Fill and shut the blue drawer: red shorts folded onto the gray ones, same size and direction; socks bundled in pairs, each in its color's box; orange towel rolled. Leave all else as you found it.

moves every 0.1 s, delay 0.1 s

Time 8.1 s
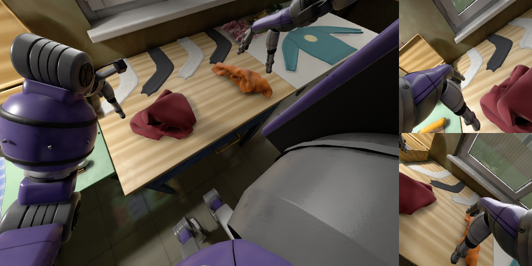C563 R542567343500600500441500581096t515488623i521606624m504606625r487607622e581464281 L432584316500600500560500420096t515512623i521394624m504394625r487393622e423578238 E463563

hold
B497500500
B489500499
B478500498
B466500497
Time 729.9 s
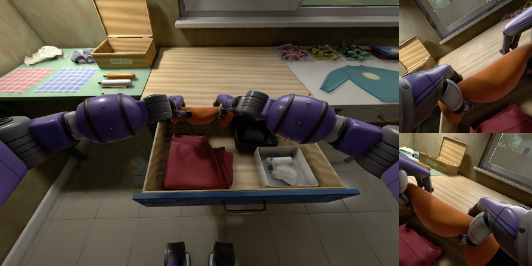C553 R518609352472594517485478596023t516523625i521561626m504561626r487556622e594558274 L480608351511597523496523403022t516476624i521438625m504440625r487444622e408556280 E500553

R499530504508502501500 L499530504508499499500
R499525504506501501500 L499524504506500499500
R500518503504501501500 L499518503504500500500
R500509501 L499509502503500500500
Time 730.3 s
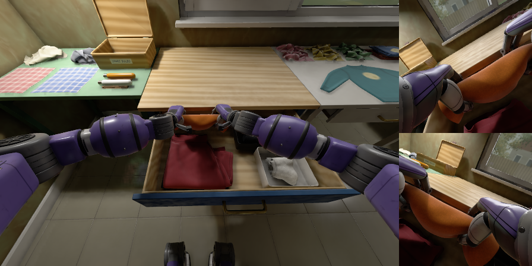C553 R517620354471592527487468594023t516523625i521561626m504561626r487556622e591569270 L480620353512594532497532405022t516476624i521438625m504440625r487444621e410565276 E500553

hold
R500500500
L500500500
hold
R500500500501500500500
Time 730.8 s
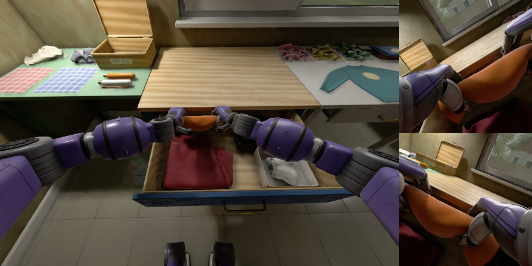C553 R517622354471591528488467594023t516523625i521561626m504561626r487556622e590571269 L480622353512593533497534406022t516476624i521438625m504440625r487444621e410567276 E500553

R500502501 L500501501
R500505502 L500505502501499500500
R500508503501501500500e497503500 L500508503
R500510504502501501500 L500511504502500500500
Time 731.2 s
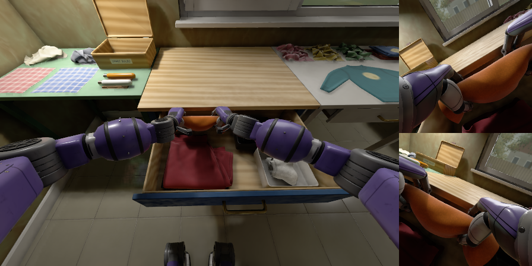C553 R517623355471591529488466593023t516523625i521561626m504561626r487556622e590572269 L480623354512593534498535406022t516476624i521438625m504440625r487444621e411567276 E500553

R499512505503501501500 L499512504502500500500
R499513505 L499513505502500500500
R500513505502500500500 L500513505503500500500
R500513506503500500500 L500513505e507506499
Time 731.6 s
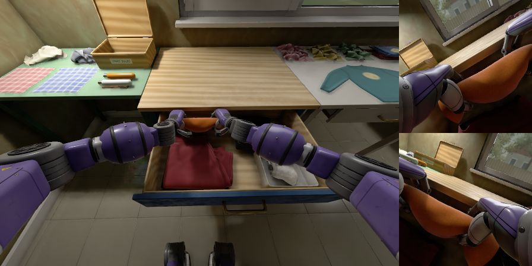C553 R517628357470590532489464593023t516523625i521561626m504561626r487556622e587575268 L480628356512592537498537407022t516476624i521438625m504440625r487444621e413571275 E500553

R500513505502501501500 L499513505502500499500e506504500
R499513505 L499513506
R500513506 L499514506
R499513507500500499500 L499512507
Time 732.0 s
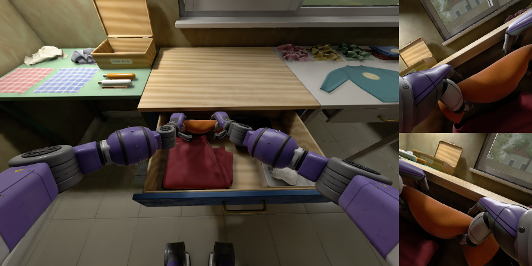C553 R517634360470589534490462592023t516523625i521561626m504561626r487556622e583579267 L480634359513591539498540408022t516476624i521438625m504440625r487444621e416573275 E500553

R499513507499500499500 L499513507499500501500
R499512507 L500513507498500501500
R500511507498500500500 L500511506498500500500
R500510505497499499500 L500509505497500500500
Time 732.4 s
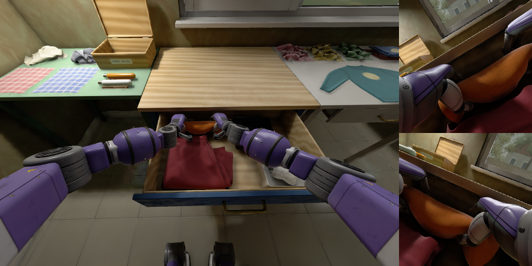C553 R516640363470590533490463592023t516523625i521561626m504561626r487556622e578581269 L479640362512592537498538407022t516476624i521438625m504440625r487444621e420575275 E500553

R500508505496499499500 L499508505496500500500
R499507504496499499500 L500507504496500500500
R499506504495499499500 L500506504495501500500
R500507503495499499500 L499506504494501501500
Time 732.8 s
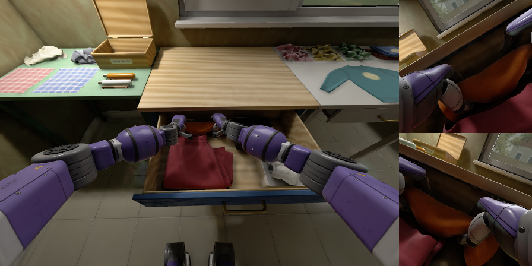C553 R516644364471592527488469594023t516523625i521561625m504561626r487556622e575578273 L479644363512594532497532405022t516476624i521438625m504440625r487444621e423575277 E500553

R500506504495498498500 L500506504494501501500
R500506503494498498500 L500505503495500500500
R500504503494499499500 L499505502495500500500
R500505502495499499500 L499504502495501501500
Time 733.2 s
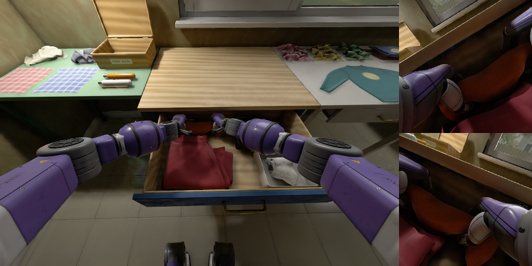C553 R516646366472594519485477596022t516523624i521561625m504561626r487556622e572573279 L479646365512596524496524403022t516476624i521438625m504440625r487444621e426573280 E500553

R500504502495499499500 L500503502495501501500
R501504501496499499500 L500503502496500500500
R501504501 L500503501497500500500
R501503500499500499500
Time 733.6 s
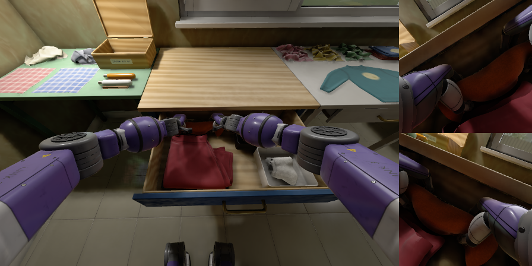C553 R516647366472595513484482597022t517524624i521561625m504561626r487556622e570568283 L479647365511598517495518402022t516476624i521438625m504440625r487444621e428571282 E500553

hold
hold
R500500498502500500500 L500499499503500500500
R500496497505501501500t498497501i500505501m499506501r500507501 L500495498506499500500t499504501i500495501m500494501r500493502e492502496
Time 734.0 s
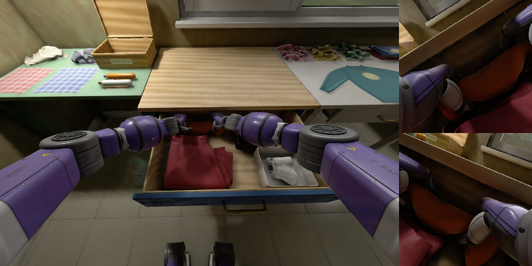C553 R516647366473595512484483597022t517524624i521561625m504561626r487556622e569567284 L479647365511598517495517402021t516475624i521438625m504440625r487444621e428570283 E500553

R501495498505501501500t498487501i501518502m500514501r500517502 L500494498505499499500t499514501i500482502m500485502r500478502e493501497
R501496499t498481500i500526500m500526500r500528501 L500496499t500520500i499476500m500473500r500468500
Rt499482499i500522499m500520499r500528498 L500499499501500500500t500517499i499478499m500480499
R500500499501501500500t500490499i500513498m500515498 L500499499501500500500m500485498r501486498
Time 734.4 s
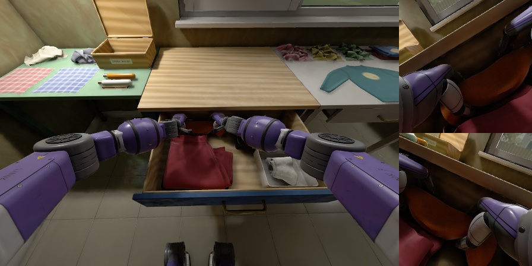C553 R516645365472595517485478596058t515509625i521583627m504582627r487579624e573571280 L479645365512597522496523403059t515491625i521417626m504419627r487417623e425571281 E500553

R500499499 L500499499501500500500
R500499499501500501500 L500499499501500500500
R500499499501500501500m500501500 L500499499501500500500m500499500r500499500
R500499499
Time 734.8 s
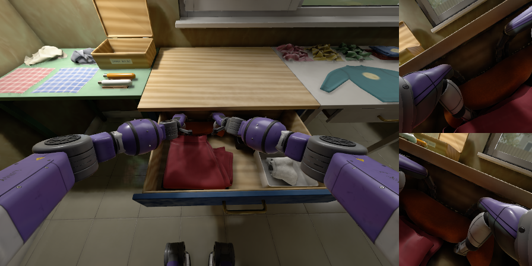C553 R516645365472594519485476596074t515502624i521591625m504591625r487592621e573572279 L479645364512596524496524403074t515497624i521409626m504409625r488409622e425571281 E500553

R500499499501500500500 L500499499501500500500
R500499499 L500499499
hold
hold
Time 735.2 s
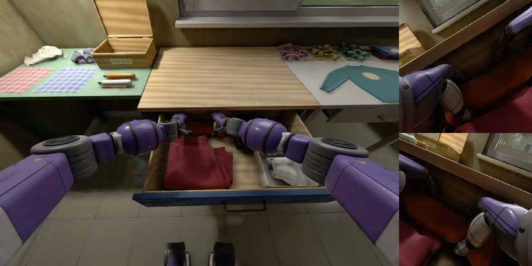C553 R516644365472594520485475596074t515502624i521591625m504591625r487592621e574573278 L479644364512596525496525403074t515498624i521409626m504409625r488408622e424572280 E500553

hold
R500497497502501500500 L501497497502500500500t501501500
R500494495503501501500 L501494494503500500500
R501492492504501501500e512506490 L500491492504499499500
R501490491505501501500e513507488 L500490491505499499500
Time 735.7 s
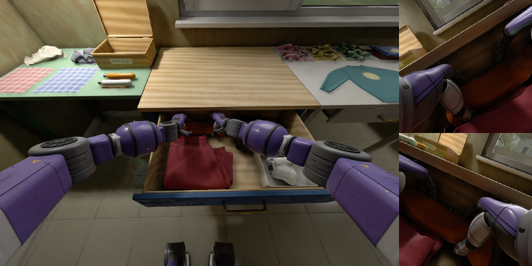C553 R516643364471593522486473595074t515502624i521591625m504591625r487592621e576574276 L479643363512596527496528404074t515498624i521409626m504409625r488408622e423572279 E500553

R501489489504501501500e513506487 L501489490505500500500t500501501
R501488490503501501500e512503489 L501489490503500500500
R501489490503501501500e511502491 L501489489502500500500
R500490489e511500492 L501489489502500500500
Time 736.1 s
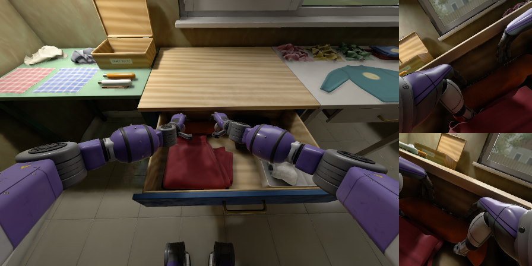C553 R517638360471591528489467594074t515502624i521591625m504591625r487592621e582576271 L480638359512594533497534406075t515498625i521409626m504409625r488408622e418573276 E500553

R501489490 L501489490t500500499
R501490490 L501490490499500500500
R501490490499499500500 L501490490
R501489490 L501489491
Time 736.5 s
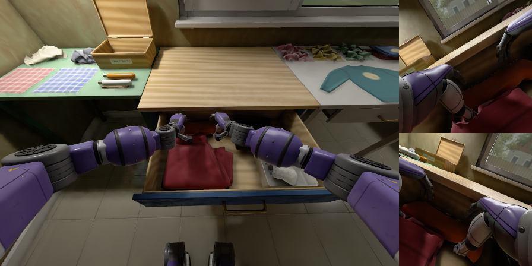C553 R517633355470591530489466593074t515502624i521591625m504591625r487592621e586576268 L480633354512593535497535406074t515498625i521409626m504409625r488408622e414572275 E500553

R500491492 L501491492499500500500
R500494494499500500500 L501494494
L500497497
hold
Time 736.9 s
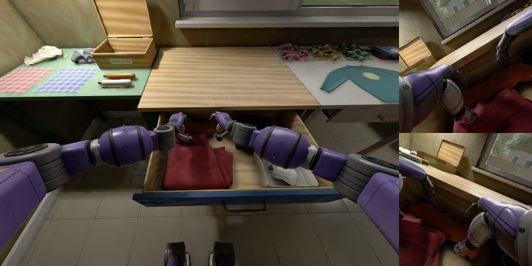C553 R517629351470591529489467594074t515502624i521591625m504591625r487592621e590574267 L480629351512593534497534406074t515498624i521409626m504409625r488408622e411570274 E500553

R500500500
hold
hold
hold
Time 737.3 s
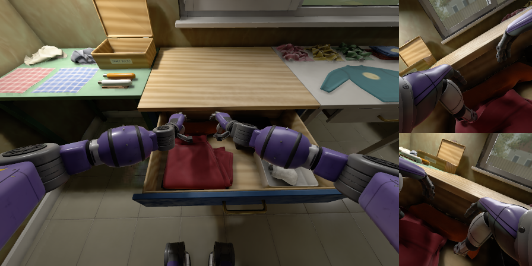C553 R517629351470591528488467594074t515502624i521591625m504591625r487592621e590573267 L480629350512593533497534406074t515498624i521409626m504409625r488408622e411570274 E500553

hold
R500496501t500504500i500495500m500496500r500495500 L500496502t500495500i500503500m500504500r500504500
R500492503499500499500t500510500i500490500m500490500r500490500 L500493503499500500500t500490500i500508500m500510500r500509500
R500489503t500512500i500487500m500488500r500487500 L500489502498500500500t500487500i500511500m500512500r500512500
R500487502498499500500t500511500i500488500m500488500r500488500 L500487501t500488500i500511500m500512500r500512500
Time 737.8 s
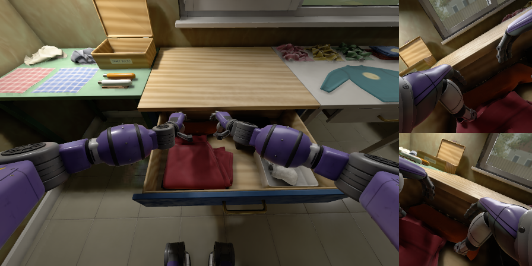C553 R517627352471591528488468594065t515506624i521586625m504587625r487586621e590572268 L480627351512594533497533406065t515493624i521413626m504413625r488413622e411569274 E500553

R500486501498499500500t500510500i500495500m500495500r500495500 L500486501498500500500t499500500i500503500m499500500r500505500e497488506
R500486500498500499500t500503500i500496500m500495500r500496500 L500486501497500500500t500496500i500502500m500501500r500505500
R499486500497499499500t500503500 L500486500497501500500t499500500i501503500m500503500r500502500
R500486500t500501500m500499500 L500486500498501500500t500496500i501505500r500503500
